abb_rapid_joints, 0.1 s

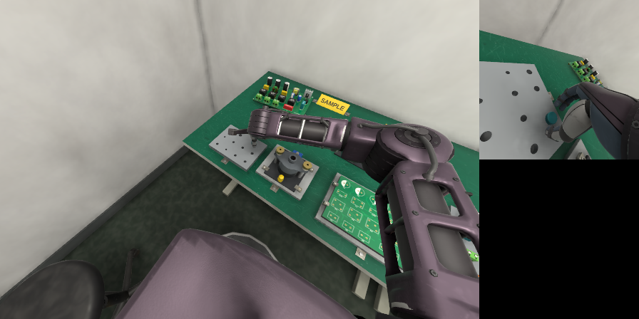R joints 87 -2 -104 91 48 -68 83, 470 183 789, 0 0 -100, 92 39 0, 37, tips 12 15 104, 20 64 105, 5 64 105, -8 33 55, -17 33 50. Torso joints 542. Base. Camera 111 35 1250, 47 28 -84, 51 -86 0
MoveAbsJ [86.9,-2.4,-103.7,91.4,48.3,-68.3,83.4], vmax, fine, tool0;
g_MoveTo 36.6;
Set_thumb [12.0,14.6,104.2];
Set_index [19.7,63.6,105.2];
Set_middle [5.1,64.0,105.4];
Set_ring [-8.0,33.4,55.3];
Set_little [-17.4,32.8,50.2];
Set_torso [542.1];
Set_base [0.0,0.0,0.0];

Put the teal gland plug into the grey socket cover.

MoveAbsJ [84.0,-2.3,-102.7,90.8,45.9,-69.2,82.6], vmax, fine, tool0;
g_MoveTo 36.9;
Set_thumb [12.0,13.8,104.5];
Set_index [19.7,63.5,105.2];
Set_middle [5.2,64.4,105.2];
Set_ring [-8.1,33.3,55.2];
Set_little [-17.7,32.8,49.7];
Set_torso [544.0];
Set_base [0.2,0.0,0.0];
